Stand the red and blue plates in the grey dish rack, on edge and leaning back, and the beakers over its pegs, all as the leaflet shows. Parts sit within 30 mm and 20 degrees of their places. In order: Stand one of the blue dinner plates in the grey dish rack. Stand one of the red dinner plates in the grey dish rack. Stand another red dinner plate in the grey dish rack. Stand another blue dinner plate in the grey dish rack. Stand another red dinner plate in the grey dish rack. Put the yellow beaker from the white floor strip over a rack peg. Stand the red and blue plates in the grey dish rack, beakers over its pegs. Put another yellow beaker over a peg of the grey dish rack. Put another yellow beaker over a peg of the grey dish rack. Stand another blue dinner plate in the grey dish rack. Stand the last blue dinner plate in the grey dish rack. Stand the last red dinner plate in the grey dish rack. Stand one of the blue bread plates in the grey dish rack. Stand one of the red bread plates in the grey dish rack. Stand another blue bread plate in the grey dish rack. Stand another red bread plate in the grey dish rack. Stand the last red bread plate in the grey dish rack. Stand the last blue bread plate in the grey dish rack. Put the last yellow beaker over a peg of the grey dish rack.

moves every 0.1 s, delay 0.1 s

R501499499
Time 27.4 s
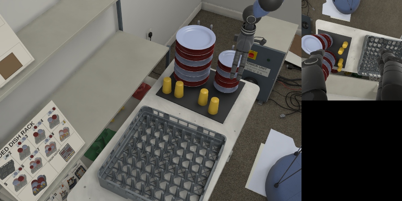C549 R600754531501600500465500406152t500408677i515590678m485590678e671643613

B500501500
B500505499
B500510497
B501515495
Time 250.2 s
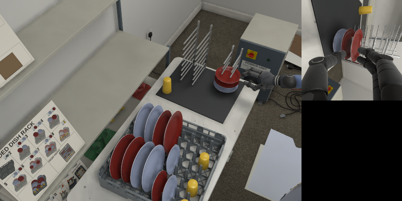C549 R634836587426544551464410525032t500472676i515526678m485526678e787760490

R495500502t500504500i500495500m500494499
R491503504
R488505506t500504500m500495500
R488505508t500504500i500495500m500496500
R488504507t500504500m500496500
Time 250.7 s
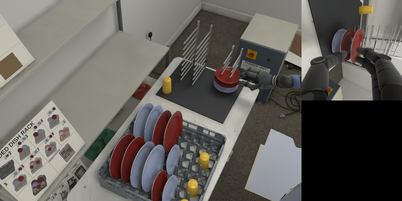C549 R631838589426544551464410525023t500476676i515522678m485521678e784763492

R490504506t500504500i500495500m500495500
R493502504t500504500i500495500m500496500
R494501502t500504500i500495500m500496500
Rt500504500i500495500m500495500
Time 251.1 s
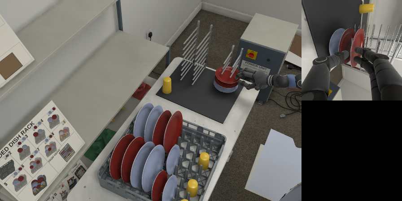C549 R627840592426544551464410525013t500481676i515516678m485516678e780766494

Rt500504500i500495500
Rt500504500i500495500m500495500
Rt500504500i500495500m500495500
Rt500499500i500499500m500499500
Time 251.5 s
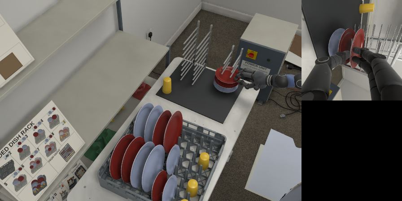C549 R626841592426544551464410525003t500486676i515511678m485511678e779766494

Rt500509496i500493497m500494497
Rt500518491i500486493m500487493
Rt500525487i500481490m500481491
Rm500482491
Ri500481491m500482491
hold
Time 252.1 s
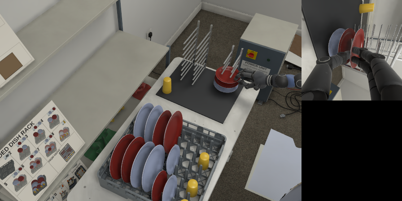C549 R626841592426544551464410525000t500488675i515508677m485509677e779766494

hold
hold
R501499499
hold
R500498499
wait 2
R505494492
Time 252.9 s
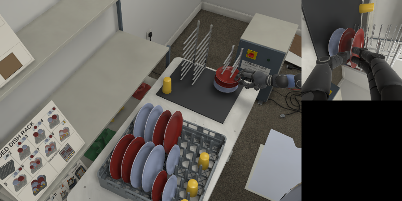C549 R626841592426544551464410525000t500488675i515508677m485509677e779766494

R512489484
R519483477499500498500
R520478473497500496500
R519471473493500491500
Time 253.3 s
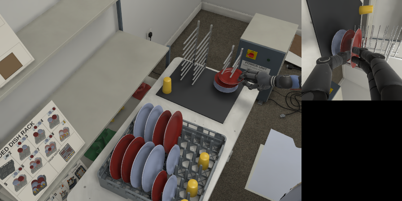C549 R631837587427545551463411526000t500489675i515508677m485509677e785763491

R516466476489500486500e510465501
R511464482487499482500
R507466487487498480500
R501471486488494480500
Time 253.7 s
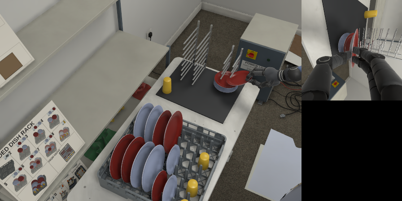C549 R638826577436563544449422536000t500489675i515509678m485509677e790750491

R494474482489487481500
R487481478491480484500
R481488477494475489500
R476492475496473491500
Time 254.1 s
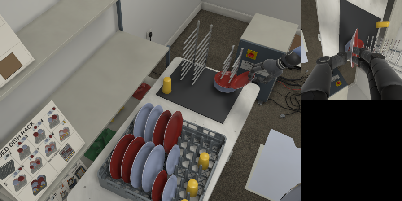C549 R638817570449582525426443535000t500489675i515509678m485509677e779745500

R472493473498473492500
R468492471500472493500e462495525
R466491471502472493500
R464490471504472493500
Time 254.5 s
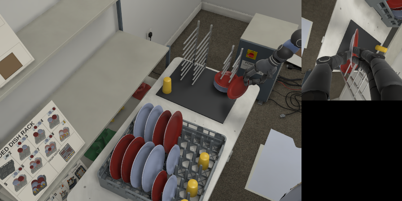C549 R627815559452588504412452504000t500489675i515509678m485509677e766744509

R464490471505473494500t500521489i500480490m500481491e457484524
R465490472505473494500e459471522
R467489473506473494500e458462521
R467490473506473494500
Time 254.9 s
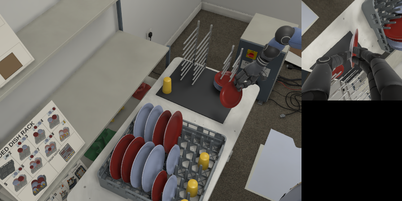C549 R613811547461592493414461467000t500489675i515508678m485509677e750737519

R468491474507473495500
R470492475507474495500
R471491476507474495500
R471491476507474495500
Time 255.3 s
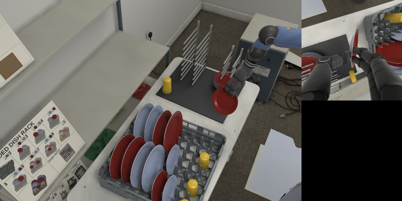C549 R601809536471595489432472432000t500489675i515508678m485509677e731728526

R471492476508474495500
R471491477508474495500e455429503
R471491477508473495500e451407497
R471489476509471495500e446415494
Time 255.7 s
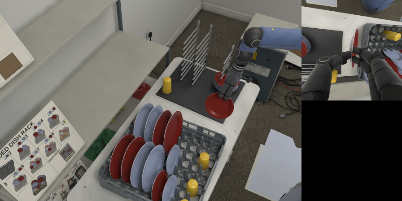C549 R589806527481598491459483410000t500489675i515508678m485509677e713719529

R468488473510467495500e441428491
R469489474510470495500e446450490
R473492477508473496500e454471491
R473493478508474496500e456480492
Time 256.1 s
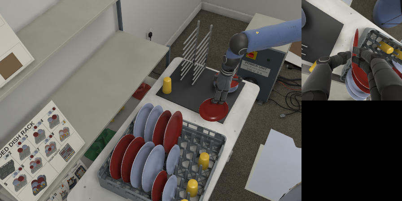C549 R577803518490599498498497400000t500489675i515508678m485509677e691690526

R472493477508474496500e455483491
R470493475508474496500e455484489
R469493475508474497500e455485487
R468494475509474497500
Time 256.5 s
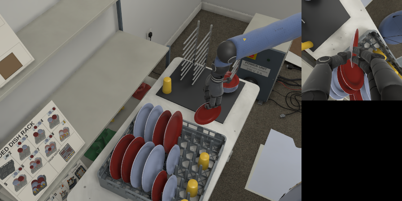C549 R566801509495600506536507407000t500489675i515508678m485509677e672681522

R468495474509474497500
R467497474508474497500
R466498474508474497500
R467500477508476498500e461492482
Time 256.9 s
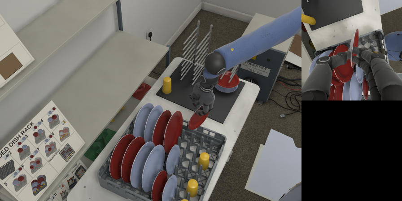C549 R553799499495599516569515429000t500489675i515508678m485509678e653675515

R470504480507478499500e468494484
R477507486505482500500e478502491
R485510493503487501500e488508498
R492509498502493501500
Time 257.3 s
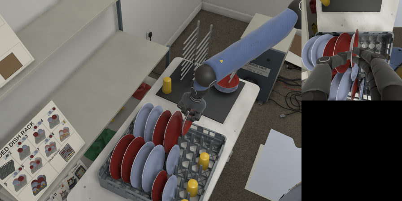C549 R540801491491597523588519456000t500489675i515508678m485509677e639672508

hold
Rt500520490i500479489m500480490
R499497498500500501500
R499498498
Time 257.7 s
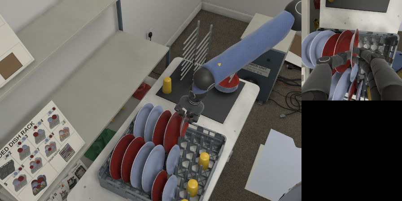C549 R538804491489596524590520462000t500489675i515508678m485509677e637674508

R500504499499500499500
R501513499499502497500
R501524499499502497500
R501534498499501498500
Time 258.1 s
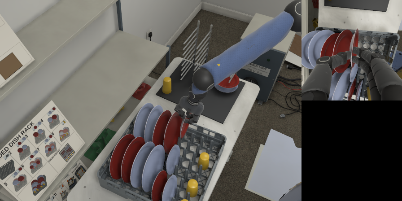C549 R539806491491597523590518461000t500489675i515508678m485509677e636676508

R502540498
R503540498e490527504
R502533498
R501523497
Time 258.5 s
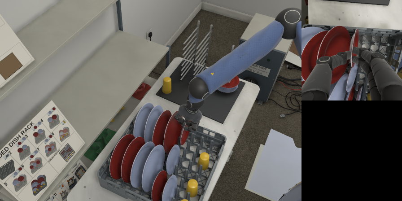C549 R539823491493597522590516460000t500489675i515508678m485509677e632686510

R500512498
hold
hold
R500498498t500519491i500480490
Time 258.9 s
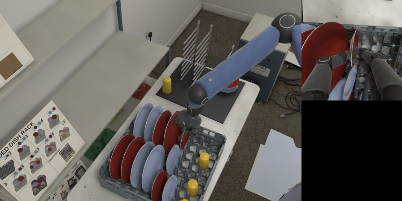C549 R540829491493597522590516460000t500489675i515508678m485509677e631691511

R500499498t500509496i500490496m500491496
R501499498t500499500i500501500m500501500
R501498498t500499500i500502500m500502500
R501495498t500498500i500503500m500503500
R501487497t500497500i500503500m500503500
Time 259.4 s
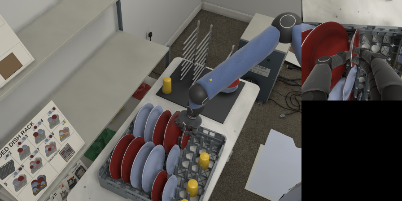C549 R540829491493597522590516460001t500487675i515510678m485511678e631691511

R502478497500502499500t500490500i500510500m500510500
R506473500498509497500t500486501i500514500m500514500
R510474506495517496500t500490501i500512500
R512483512493523494500t500495501
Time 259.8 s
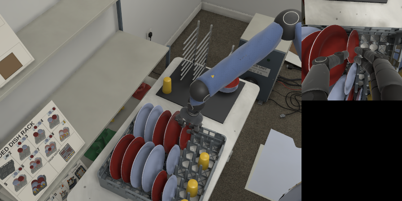C549 R541822490495597522588515455019t500478676i515519678m485520678e632686510

R513494516492526494500e503505503
R516501518491527494500t500499500e505499502
R519502521490527496500e515500507
R522502525490527498500e528511516
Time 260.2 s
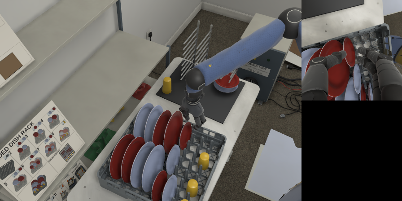C549 R548818497508599510567502426031t500473677i515526678m485526678e636685512

R527504528490526500500e540522523
R529506530489526502500e549526525
R529507530489526504500e554527524
R528507529490527505500e558529522
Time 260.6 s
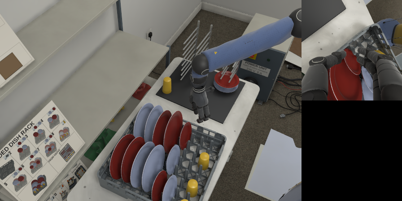C549 R558820508509599491534489407031t500472676i515526678m485526678e652691520

R528506529490527505500e561529519
R530507529490526505500
R529507529490525506500e565537513
R529507528490526507500e569542510
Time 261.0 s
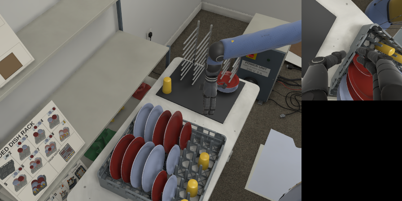C549 R570823520496597475498475403031t500472676i515526678m485526678e677702528

R529508528490526507500e566538505
R529507528490526508500e566532500
R529508527490526508500
R529507527491526508500
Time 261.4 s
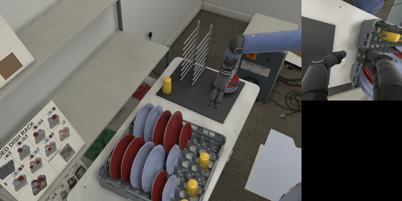C549 R581827533475591467466460415031t500472676i515526678m485526678e705717530

R529508527491526508500
R529508527491526509500
R529508527492526510500
R530508527493527510500
